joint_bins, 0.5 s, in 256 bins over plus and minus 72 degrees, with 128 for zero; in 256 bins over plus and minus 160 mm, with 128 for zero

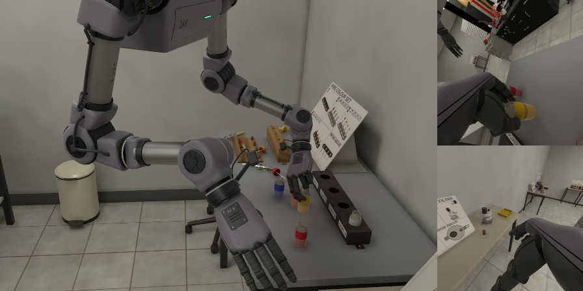R joints -23 2 123 -14 -58 63, 389 -301 317, 36 30 -88, 65 -76 0, 96, tips 15 -12 123, 26 105 124, 5 106 125, -16 106 122, -40 102 103. L joints -15 21 89 67 -64 -124, 317 287 112, 42 -6 -90, 13 99 0, 29, tips 15 -23 124, 22 -67 126, 5 -67 125, -12 -42 56, -28 -40 52. Torso joints 785. Base. Camera 549 -909 826, -37 83 -42, 91 41 1

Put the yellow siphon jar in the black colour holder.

128 128 128 128 128 128 255 128 128 128 128 128 128 128 128 128 128 128 128 128 128 128 148 136 109 133 133 142 38 128 128 128 128 128 128 128 128 128 128 128 128 128 128 128 128 128 128 128
